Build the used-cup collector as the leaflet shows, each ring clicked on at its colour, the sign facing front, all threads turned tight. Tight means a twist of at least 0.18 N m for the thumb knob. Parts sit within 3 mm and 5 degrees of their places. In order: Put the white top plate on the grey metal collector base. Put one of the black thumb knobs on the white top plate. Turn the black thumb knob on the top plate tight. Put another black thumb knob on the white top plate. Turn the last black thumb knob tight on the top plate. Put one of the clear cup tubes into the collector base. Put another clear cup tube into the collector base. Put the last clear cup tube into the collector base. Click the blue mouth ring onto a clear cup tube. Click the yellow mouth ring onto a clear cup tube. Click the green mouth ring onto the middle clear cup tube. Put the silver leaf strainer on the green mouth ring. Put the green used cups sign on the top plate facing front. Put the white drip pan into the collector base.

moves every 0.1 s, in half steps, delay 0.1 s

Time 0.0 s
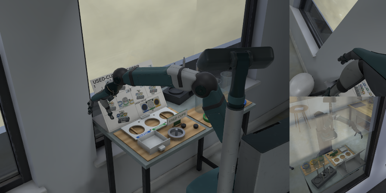C530 R441712573500600500410500543096t515488623i521606624m504606625e549652526

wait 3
Re500492500
hold
R500502500e498486500
Re498482500
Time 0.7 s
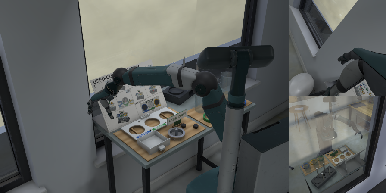C530 R441711573500600500410500543096t515488623i521606624m504606625e549651526

Re498478500
Re498478500
Re496476503
Re496472503
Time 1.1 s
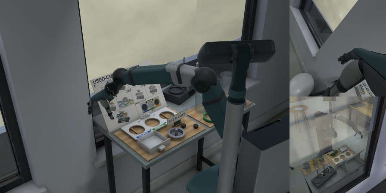C530 R441712573500600499410500543096t515488623i521606624m504606625e548646527

Re496470503
Re494468503
Re492468503
Re492466503
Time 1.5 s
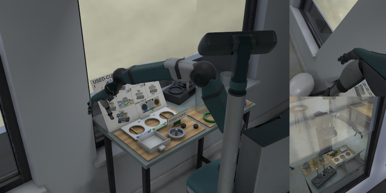C530 R441712573500600500410500543096t515488623i521606624m504606625e546638527

Re490466503
Re491466505
Re491466505
Re489466506
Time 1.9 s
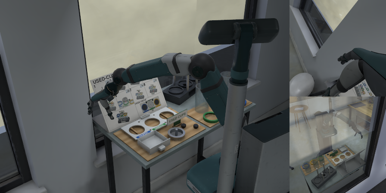C530 R441712573500600500410500543096t515488623i521606624m504606625e544631528

Re489466506
Re489468506
Re489468506
Re487468506
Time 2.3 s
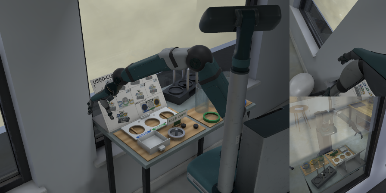C530 R441712573500600499410500543096t515488623i521606624m504606625e542623530

Re487468506
Re487470506
Re487472506
Re487472506
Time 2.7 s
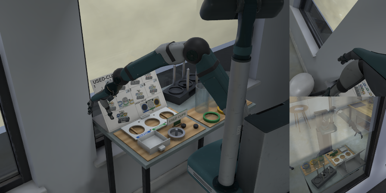C530 R441712573500600499410500543096t515488623i521606624m504606625e539617531

Re485472506
Re485472506
Re485472506
Re485474508
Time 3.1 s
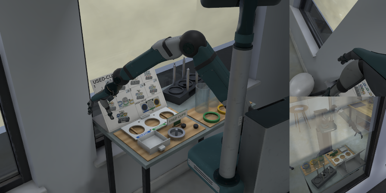C530 R441712573500600499410500543096t515488623i521606624m504606625e535611532

Re485474506
Re485474508
Re485476506
Re489482506
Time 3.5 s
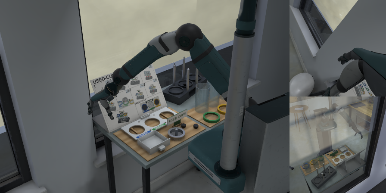C530 R441712573500600499410500543096t515488623i521606624m504606625e532605534

Re490486503
Re492488503
R500498500e494488503
Re494490503
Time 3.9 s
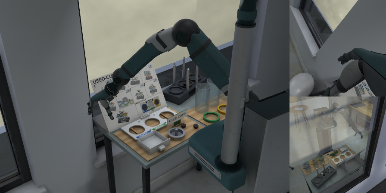C530 R441712573500600499410500543096t515488623i521606624m504606625e530603535

hold
hold
hold
hold
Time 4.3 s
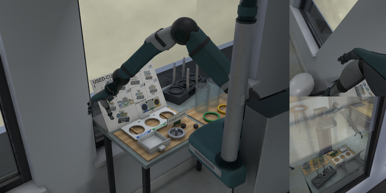C530 R441712573500600499410500543096t515488623i521606624m504606625e529602535

hold
B502500504
B507500515
R500498502 B515500530
R498500500 B522501545
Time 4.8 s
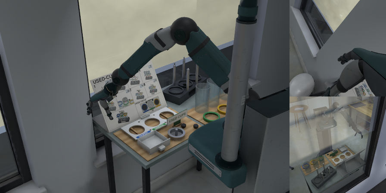C530 R438711570500600500409500541096t515488623i521606624m504606625e526602535

B528501557
R498500498 B532502565
B534502569
R500500498 B534502569
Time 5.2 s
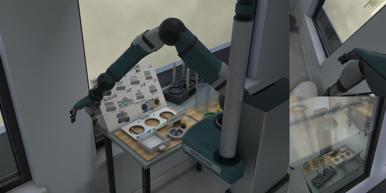C530 R420712551500600499403500523096t515488623i521606624m504606625e512602533

B533502565
B529502559
B524501548
R502498502 B517501533
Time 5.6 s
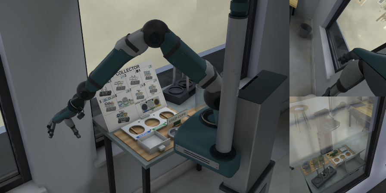C530 R404712529500600499400500504096t515488623i521606624m504606625e500602529

B509500518
B502500506
R502498502 B499500506
B498500514
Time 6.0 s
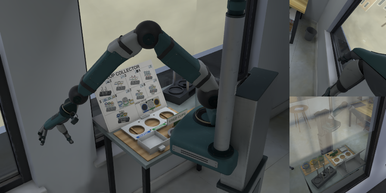C530 R402712523500600499400500500096t515488623i521606624m504606625e498602528

B497500523
R500500498 B496500530
R501498496 B496500537
B495500544
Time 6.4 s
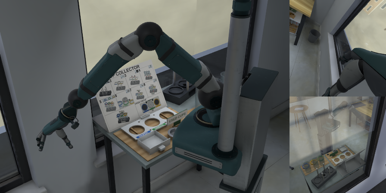C530 R403712510500600499400500492096t515488623i521606624m504606625e499602520

B494500551
B493500557
B493500562
B492500567
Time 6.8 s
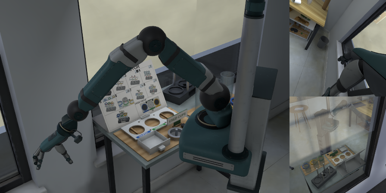C530 R408712485500600499402500479096t515488623i521606624m504606625e501602511

R500500500 B492500571
R502500498 B491500575
B491500578
B490500581
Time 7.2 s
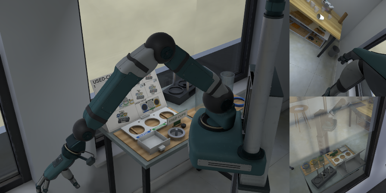C530 R425712445500600499410500456096t515488623i521606624m504606625e510602490

B490500583
B490499584
B490499584
B490499583
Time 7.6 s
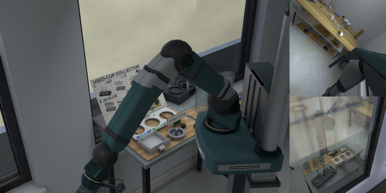C530 R452712409501600500424500435096t515488623i521606624m504606625e523602474

B491499582
B491499580
B491499577
B491500573
